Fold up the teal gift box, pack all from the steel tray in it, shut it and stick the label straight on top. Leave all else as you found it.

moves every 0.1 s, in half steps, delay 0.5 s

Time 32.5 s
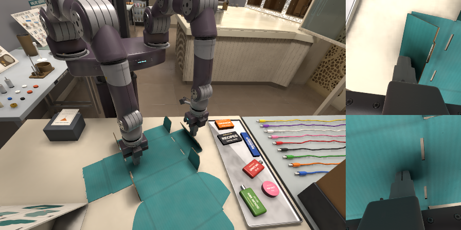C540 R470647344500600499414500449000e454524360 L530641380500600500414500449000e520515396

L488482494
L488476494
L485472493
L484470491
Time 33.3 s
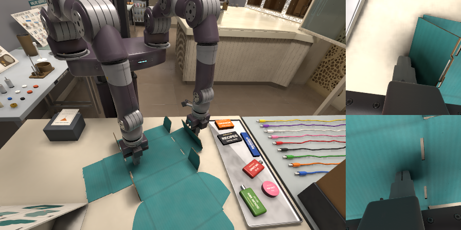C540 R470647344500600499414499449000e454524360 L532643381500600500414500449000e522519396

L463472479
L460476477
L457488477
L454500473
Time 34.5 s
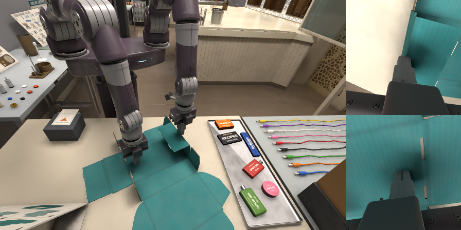C540 R470647344501600499414500449000e454524360 L513629369500600500414500449000e506506393

L582538548
L574530543
L546512527
L517500510
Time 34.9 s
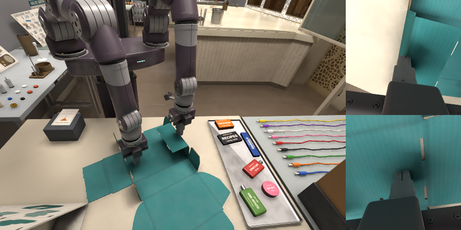C540 R470647344501600499414501449000e454524360 L515629371499600499414499449000e506507393

hold
hold
hold
hold
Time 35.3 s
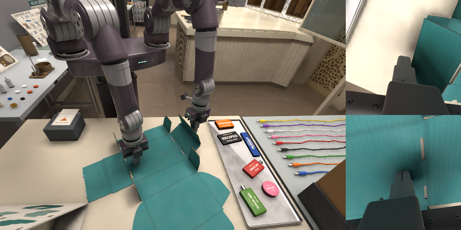C540 R470647344500600499414500449000e454524360 L530634379499600500414499449000e519510398

L499500498
L498500497
hold
hold
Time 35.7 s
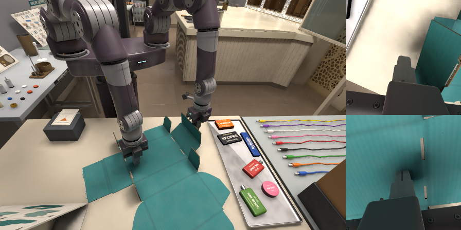C540 R470647344500600499414500449000e454524360 L532634381500600500414500449000e521510399

L500500500
hold
R493500500 L501472502500512500540
R485474496 L505422504500532500540
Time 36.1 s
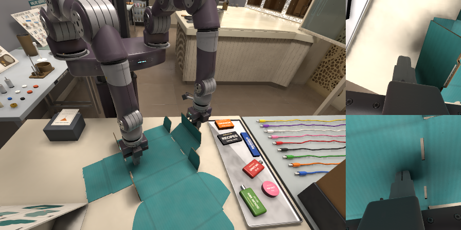C540 R470647344500600499414500449000e454524360 L532634380500600500414500449000e520510399

R471456486 L498396504500550500540
R455460478 L482402498500560500540
R443478471 L465430488502566499540
R439492465 L452460473502566499514
R438500463 L442484465500566500500
R438500463 L435496463501566502500
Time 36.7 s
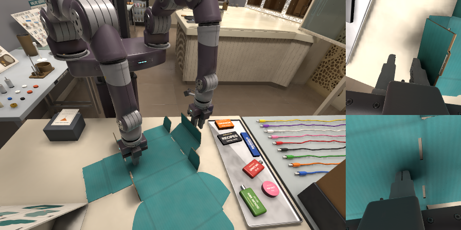C540 R469645343500600500414500449000e453522360 L533627380500600500409500459040e519504401

R439498465500500500500 L432506462501566502500
R438498468 L426516461498566501500
R437500466 L420532458498564501500
R437500466 L416552454500562500500
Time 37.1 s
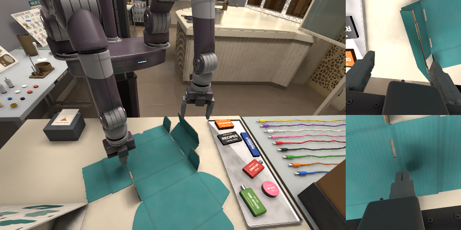C540 R458639337500600500414500449000e444516355 L527612377501600500400501504094e511492405

R439500465 L418570452500556500500
R439500465 L424584458498548501500
R446510472 L439596469497534502500
R461526479 L464610484497518502500
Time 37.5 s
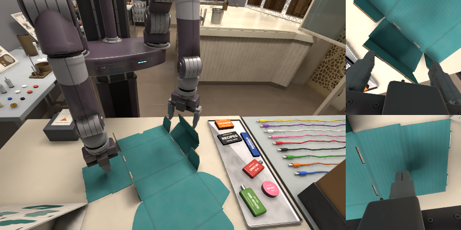C540 R447639330500600500414501449000e434516348 L515613370500600500411500545094e502493399

R476532487 L485596496
R490524497 L496558501498500501500
R498514501 L501524502
R500508503 L501510504
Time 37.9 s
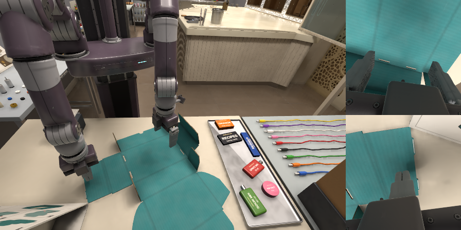C540 R431640321501600500414501449000e424517343 L496627358501600501442500582094e491507389

R500506503 L501506504
R501506502 L501506502
R501506502 L501506502
R501504502 L501506502
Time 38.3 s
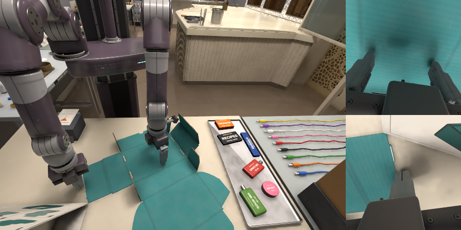C540 R425645317500600500414500449000e419522340 L490646356500600501449500586094e488524384

R501506502 L501504502
hold
hold
R507502503 L500510503
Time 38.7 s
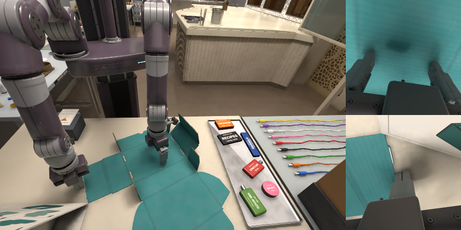C540 R425647317500600500414500449000e419525340 L490648356500600500449500586094e488526383

R511500502 L500514503
R512498504 L500516503
R511498505
R511498505
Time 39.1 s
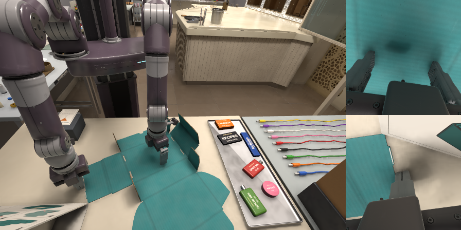C540 R425647317500600500414500449000e419525340 L490648356500600500449500586094e488526383

hold
hold
R510494503
R508488504
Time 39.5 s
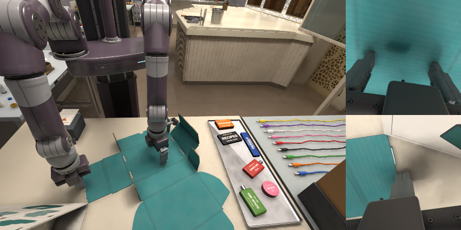C540 R426647317500600500414500449000e420525340 L490648356500600500449500586094e488527383

R509482506 L498516504
R512480506
R513476508
R515474507
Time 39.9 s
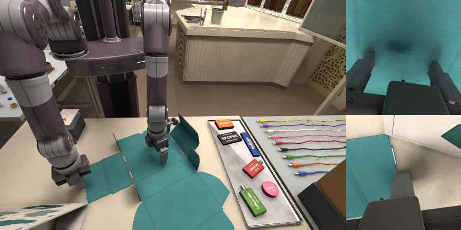C540 R426647317499600499414499449000e421525340 L491648356500600500449500586094e489526383

R519470509
R524468513
R528468515
R533472519
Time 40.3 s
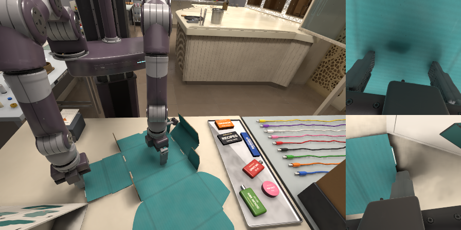C540 R427645318499600499414499449000e421522341 L491648356500600500448500586094e489526383

R537476521
R538482522
R540496523e511494509 Le500510490
R544508525
